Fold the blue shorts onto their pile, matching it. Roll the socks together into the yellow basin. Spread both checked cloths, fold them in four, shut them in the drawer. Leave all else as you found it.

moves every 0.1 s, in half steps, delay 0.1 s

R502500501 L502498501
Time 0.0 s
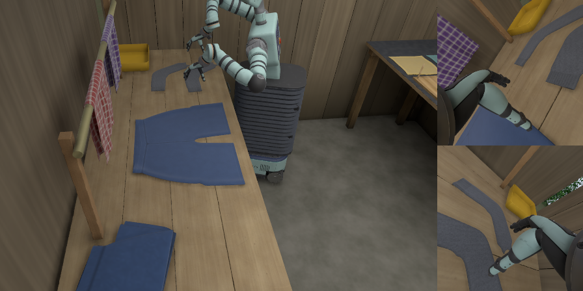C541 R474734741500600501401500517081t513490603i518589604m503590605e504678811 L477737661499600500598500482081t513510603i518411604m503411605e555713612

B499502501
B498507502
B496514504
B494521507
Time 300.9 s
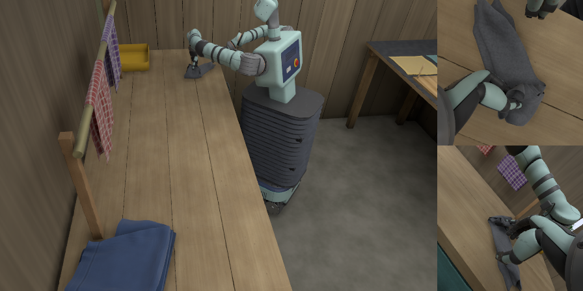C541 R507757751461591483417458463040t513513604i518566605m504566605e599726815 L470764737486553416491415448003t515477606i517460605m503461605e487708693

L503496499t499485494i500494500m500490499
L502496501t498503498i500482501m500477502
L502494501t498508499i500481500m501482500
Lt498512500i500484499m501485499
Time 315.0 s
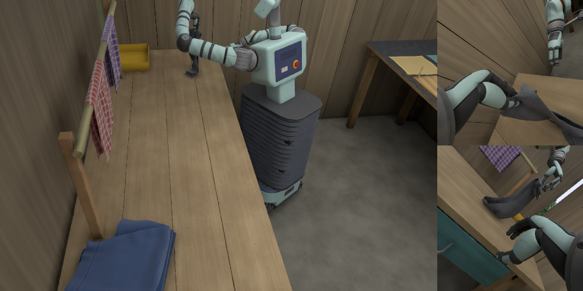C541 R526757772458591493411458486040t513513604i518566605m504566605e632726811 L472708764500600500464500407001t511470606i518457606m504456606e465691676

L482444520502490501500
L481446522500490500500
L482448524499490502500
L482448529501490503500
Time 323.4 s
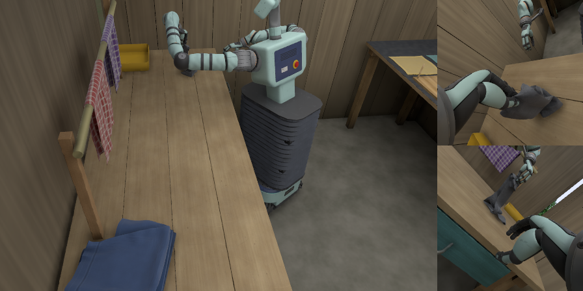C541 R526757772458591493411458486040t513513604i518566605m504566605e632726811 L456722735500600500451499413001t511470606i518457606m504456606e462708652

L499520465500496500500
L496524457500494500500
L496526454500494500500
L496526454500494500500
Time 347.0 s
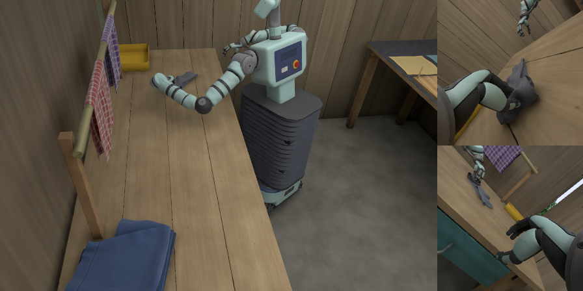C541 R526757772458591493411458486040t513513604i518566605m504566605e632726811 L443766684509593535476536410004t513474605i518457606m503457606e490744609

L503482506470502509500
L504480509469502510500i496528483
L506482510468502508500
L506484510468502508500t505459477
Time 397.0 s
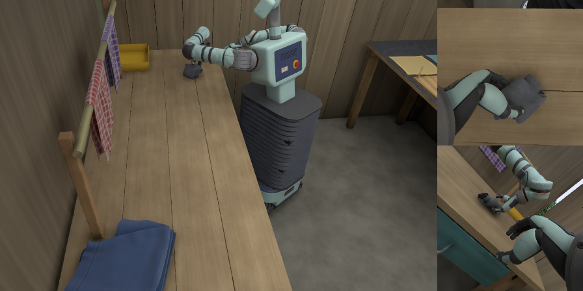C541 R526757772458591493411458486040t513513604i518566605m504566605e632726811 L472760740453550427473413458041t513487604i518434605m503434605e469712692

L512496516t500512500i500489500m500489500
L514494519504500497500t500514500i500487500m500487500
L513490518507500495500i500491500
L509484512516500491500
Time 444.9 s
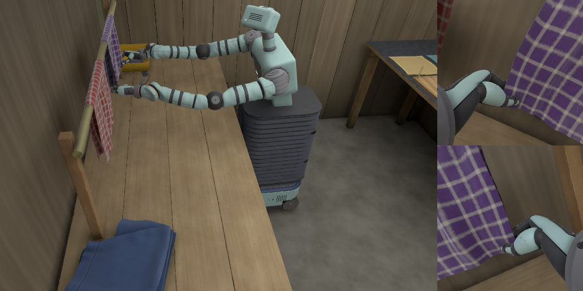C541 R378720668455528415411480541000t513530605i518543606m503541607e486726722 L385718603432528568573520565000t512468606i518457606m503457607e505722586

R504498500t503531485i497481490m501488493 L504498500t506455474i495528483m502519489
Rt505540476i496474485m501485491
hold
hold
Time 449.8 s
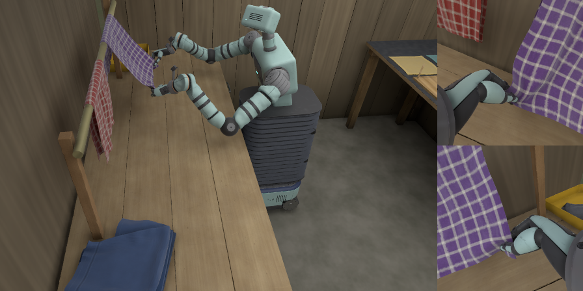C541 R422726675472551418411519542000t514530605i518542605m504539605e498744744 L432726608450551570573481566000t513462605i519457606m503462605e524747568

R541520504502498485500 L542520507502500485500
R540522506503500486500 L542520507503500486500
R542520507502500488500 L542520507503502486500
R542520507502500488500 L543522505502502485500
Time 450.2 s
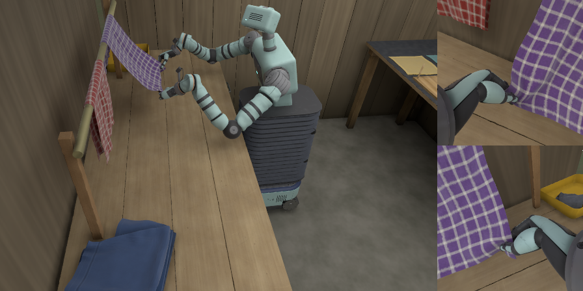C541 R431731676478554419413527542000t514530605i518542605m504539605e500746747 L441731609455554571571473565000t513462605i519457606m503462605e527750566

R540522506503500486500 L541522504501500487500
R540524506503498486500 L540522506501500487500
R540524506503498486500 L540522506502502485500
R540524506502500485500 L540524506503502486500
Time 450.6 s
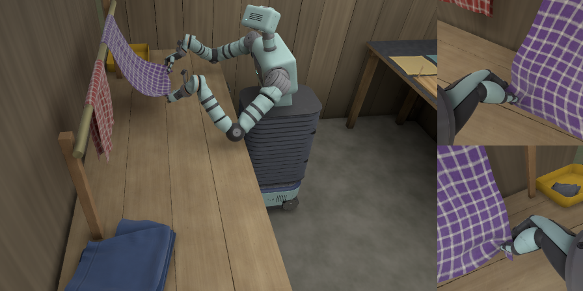C541 R440736678484558420416535542000t514531605i518542605m504537604e503747751 L450736611461558572568465565000t513462605i519457606m503462605e531751563

R540524506502500485500 L540526506503500486500
R539524508502500488500 L537524507502500485500
R531520506501498489500 L531518506501500489500
R523514504502498492500 L523512504501500494500
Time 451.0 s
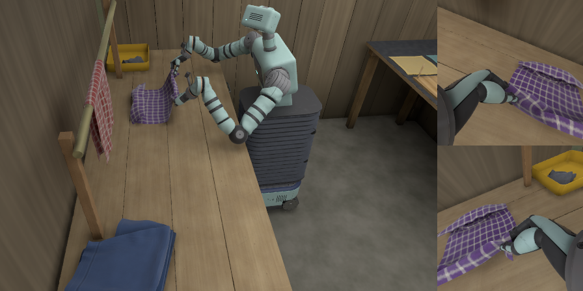C541 R448741679490560420420543542000t514531605i518542605m504537604e506747755 L457741612466560573564458564000t513462605i519457606m503462605e534752561

R512508502 L513508501500502496500
R504502500501500498500
hold
hold
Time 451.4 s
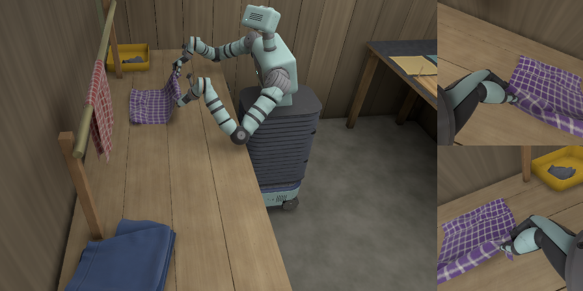C541 R449742679491561421421544543000t514531605i518542605m504537604e506747756 L459742612468560573563456564000t513462605i519457606m503462605e535752560

hold
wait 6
R489492499498500504500 L491492500501500503500
R476484498498500508500 L477484496499500506500
R463474496499500511500 L464474494499498511500e479496518
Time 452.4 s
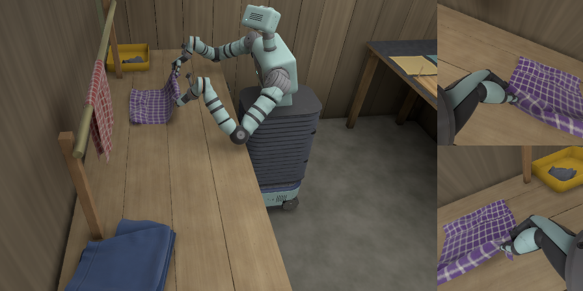C541 R446741679490560420420542542000t514531605i518542605m504537604e505747755 L456741611467560573564458564000t513462605i519457606m503462605e533752561

R454468493498502515500 L455466494498500515500
R452464492498502517500 L449464493498500517500
R452464492498500517500 L449464493498500517500
R451462494498500517500 L452462492498498517500
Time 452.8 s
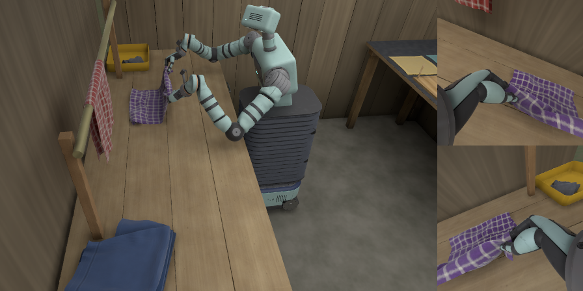C541 R435733677483557420416534542000t514531605i518542605m504537604e501745750 L445733610460557572569466564000t513462605i519457606m503462605e528749565

R451460494496500516500 L454462493498498517500
R454462493496500516500 L454462493498500517500
R454462493498502517500 L454460493498500517500
R454460493498502517500 L454460493499498518500
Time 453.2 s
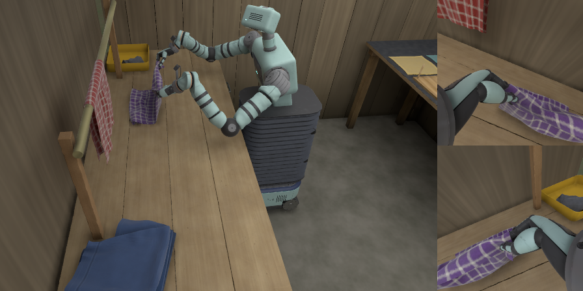C541 R424725676477553419412524541000t514531605i518542605m504537604e496741745 L434724608454554571572476565000t513462605i519457606m503462605e522745568

R455458494498500517500 L454460493499498518500
R455458494497500519500 L455460494498500517500
R455458494497502519500 L455458494498500517500
R456458492498502517500 L455456494498498517500
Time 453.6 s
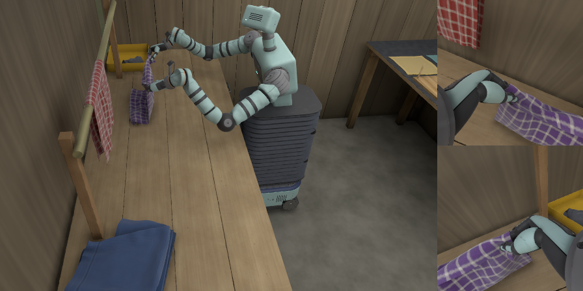C541 R413716674470548418410514541000t514531605i518542605m504536604e493737740 L423716607448549570574486565000t513462605i519457606m503462605e517739571

R456456492498500517500 L456456492498498517500
R457456495496500516500 L458456493498500517500
R457456495496502516500 L458456493499500518500
R457456495498502517500 L458456493499498518500
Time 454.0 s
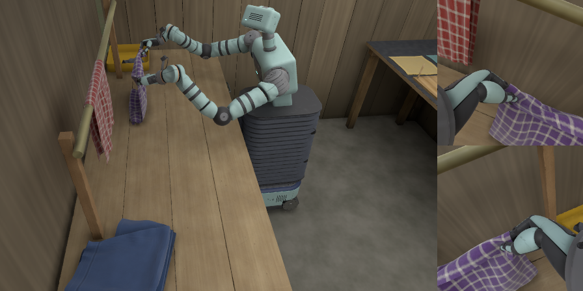C541 R403706672465543417409504541000t514531605i518542605m504536604e489731735 L413706605442543569576496565000t513462605i519457606m503462605e513733574

R460456494498500517500 L460456494498498517500
R469462494497500514500 L468464496497500514500
R479472497497502510500 L479474497499500511500
R491486500 L490484497
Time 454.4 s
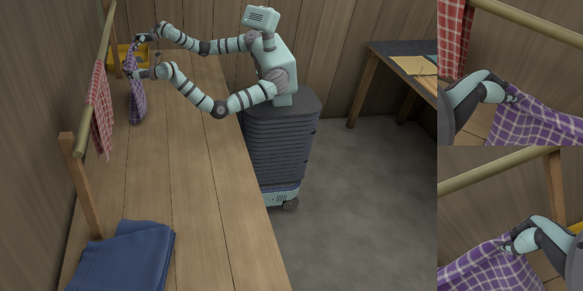C541 R395698671461538416409496541000t514531605i518542605m504536604e487725730 L405698604438538569576505565000t513462605i519457606m503462605e509726576

R500496500501500503500
hold
hold
hold
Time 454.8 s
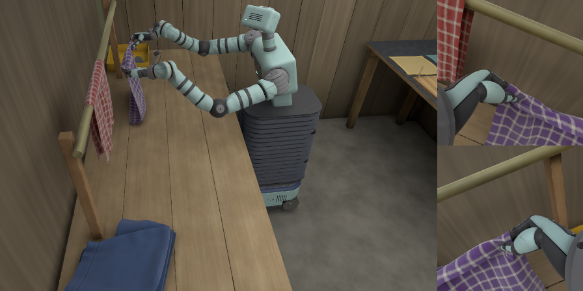C541 R394697671461538416409495541000t514531605i518542605m504536604e486725730 L405697604438538569575505566000t513462605i519457606m503462605e509726577

hold
hold
hold
R504494500 L504494502
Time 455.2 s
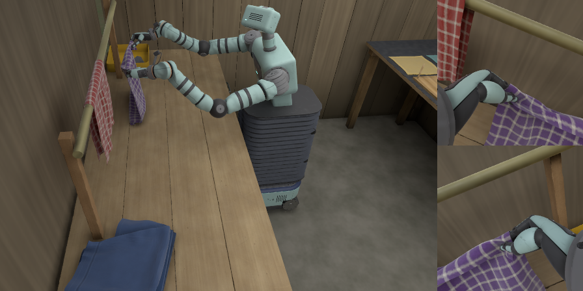C541 R394697671460538416409495541000t514531605i518542605m504536604e486725730 L405697604438538569575505566000t513462605i519457606m503462605e509726577

R504484500e503488490 L505484503e502486508
R504472500e508474486 L506472501501500503500e507474513
R506462501e512460486 L507462499e510460515
R506458501e514452487 L506458501e509450516
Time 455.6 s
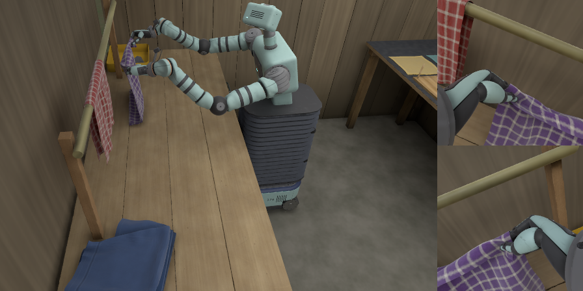C541 R395692671460538416409494541000t514531605i518542605m504536604e488719728 L405691604437537569575506566000t513461605i519457606m503462605e510721578

R504452500499500502500e515446485 L504452502e509442516
R504450502e515442485 L502450501e509438516
R502454501e514442487 L503454499e509440516
R502458501500502500500e513444489 L503458499499498502500e510444515
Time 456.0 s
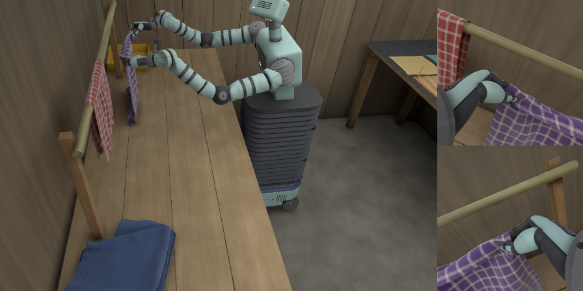C541 R395680671460537416409494540000t514531605i518542605m504536604e491707725 L405680604438537569575506565000t513461605i519457606m503462605e512707582

R503460499e513446489 L502462501e511446513
R503460499e513444489 L504460502e509444512
R502460501e513444489 L504458500e509442512
R504458502e511442488 L503458499e508440514
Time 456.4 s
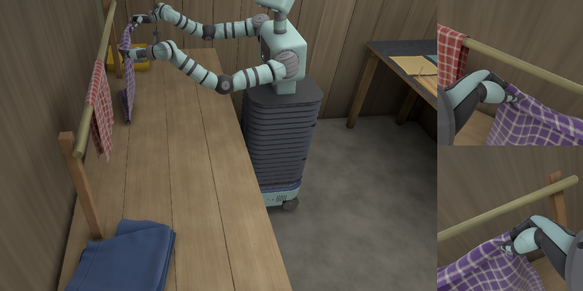C541 R395671671460537416409494541000t514531605i518542605m504536604e494695723 L405671604437537568575506566000t513461605i519457606m503462605e515695584

R504460502e513442489 L502462501e508440514
R502460501e513440489 L502460501500500500500e508440514
R502458501e511438488 L503458499e508438514
R503458499e511438488 L503458499e507438513
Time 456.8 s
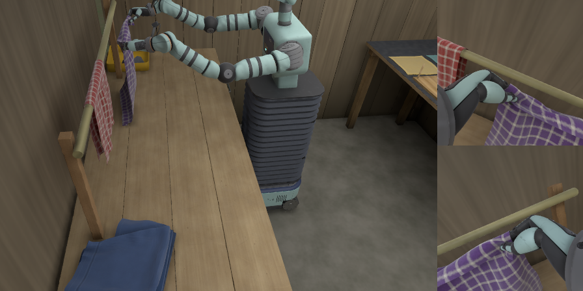C541 R395662671460537416409494541000t514531605i518542605m504536604e497682721 L405662604437537568575506566000t513461605i519457606m503462605e517682587

R503454499e509436487 L502454501e507434513
R502458501e509438489 L502458501e507438513
R502458501e509438489 L503458499e505438512
R502460501e509438489 L502458501e506438510
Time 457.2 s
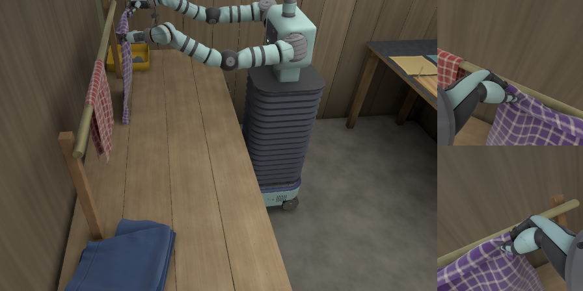C541 R395653671460537416409494541000t514531605i518542605m504536604e499669719 L405653604437537568575506566000t513461605i519457606m503462605e518668590

R503458499501500498500e509438489 L502458501e505436512
R503462499e508442490 L504464500e505442512
R502460501e508442490 L504462500e505440512
R502458501e509438489 L502458501e505434512
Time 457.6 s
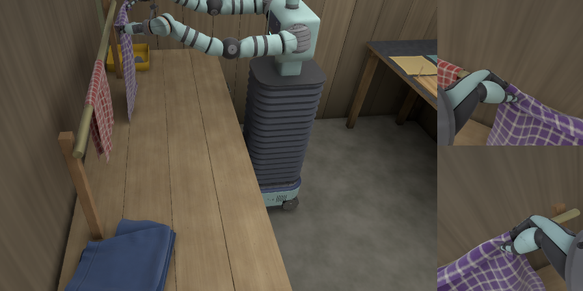C541 R395644671460537416409495541000t514531605i518542605m504536604e501656717 L405644604437537568575506566000t513461605i519457606m503462605e520656592

R502458501e508438490 L502458501501500498500e505432512
R502462501e505444491 L503462499e503440511
R503470499e505456491 L503472499e502452508
R503480499e504464493 L504478502e503462506
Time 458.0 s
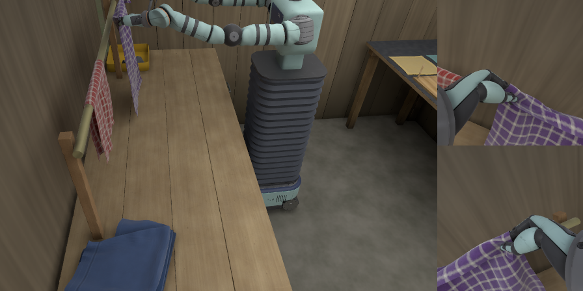C541 R394636671460538416409495541000t514531605i518542605m504536604e502644715 L405636604438537569575505566000t513461605i519457606m503462605e520643594

R503488499e503474495 L504486502e503474506
R504496502e500488496
L503502499
hold
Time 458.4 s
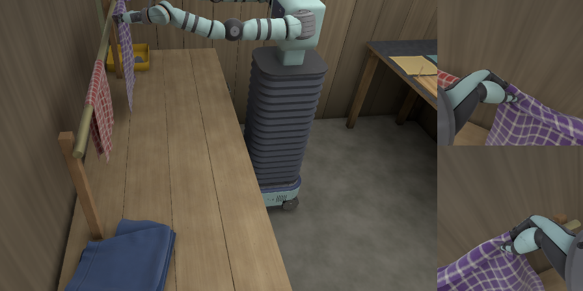C541 R394635671460538416409495541000t514531605i518542605m504536604e503641714 L404635604438537569575505566000t513461605i519457606m503462605e521640595

hold
hold
hold
hold
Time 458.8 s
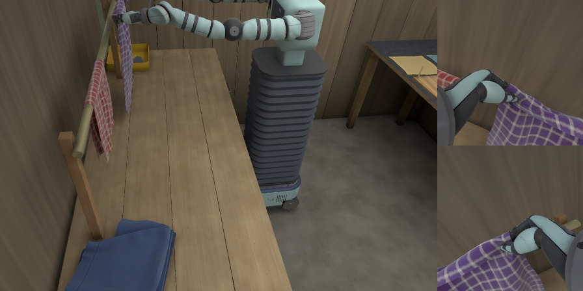C541 R394635671460538416409495541000t514531605i518542605m504536604e502641714 L404635604438537569575505566000t513461605i519457606m503462605e521640595

hold
hold
hold
hold
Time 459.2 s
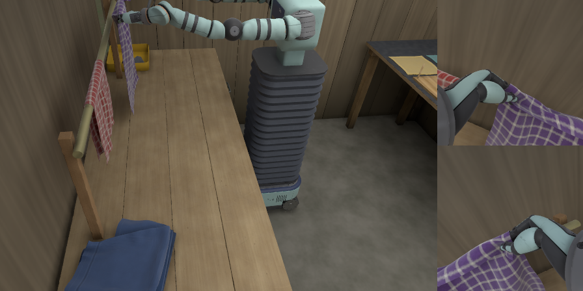C541 R394635671460538416409495541000t514531605i518542605m504536604e502641714 L404635604438538569575505566000t513461605i519457606m503462605e521639595

hold
R504498500
hold
hold
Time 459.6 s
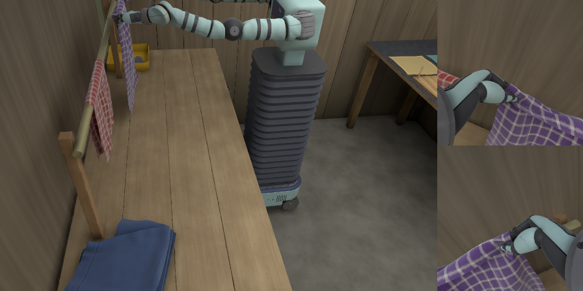C541 R394635671460538416409495541000t514531605i518542605m504536604e502641714 L404635604438537569575505566000t513461605i519457606m503462605e521639595

hold
hold
hold
hold
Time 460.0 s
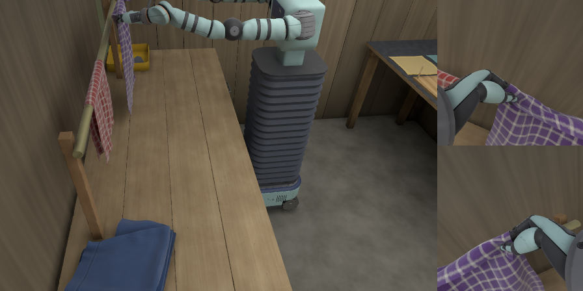C541 R394635671460538416409495541000t514531605i518542605m504536604e502641714 L404635604438537569575505566000t513461605i519457606m503462605e521639595

hold
R500508500498502504500 L503508499501498503500
R498520499495504504500 L499520497501496507500
R497532496493506508500 L496534495503494511500
